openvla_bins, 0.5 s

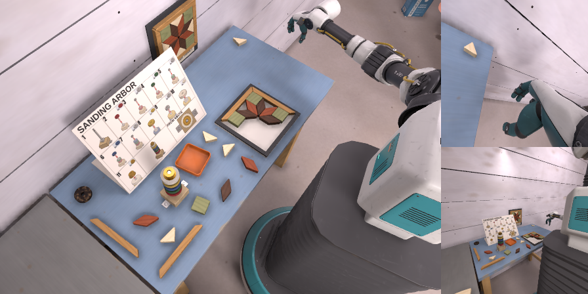R 328 -486 1398, -2 47 88, -47 -78 41, 56, tips 15 11 125, 23 83 126, 6 82 125, -10 40 66, -21 39 59. Base. Camera 1051, 3 -48 -88

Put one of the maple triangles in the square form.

128 128 128 128 128 128 148 128 128 128 128 128 128 128 128 128 128 128 128 128 128 128 118 100 149
